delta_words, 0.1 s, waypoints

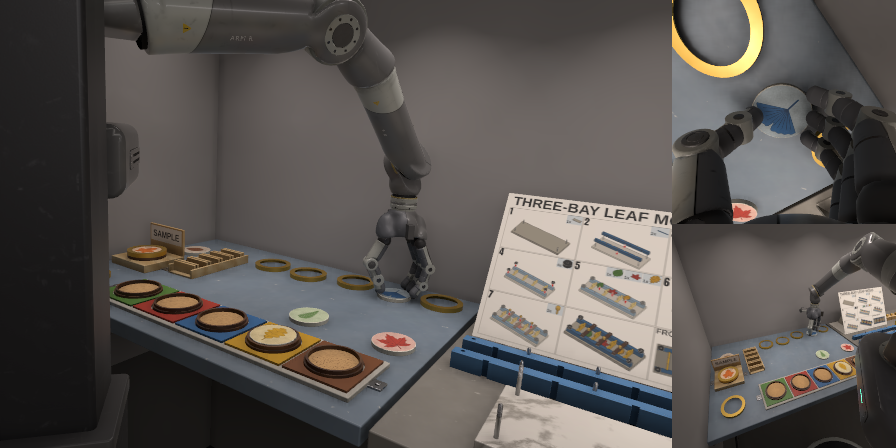R 161 327 1036, 0 100 0, 98 0 19, 51, tips 0 -37 176, 30 33 178, 0 37 178, -30 33 178. Base. Camera 358, 1 19 98, 100 -7 0

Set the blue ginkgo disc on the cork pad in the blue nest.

R left 1 down 2 tipaway 0 close 15t500515496i500495498m500491498r500495498 B500500500
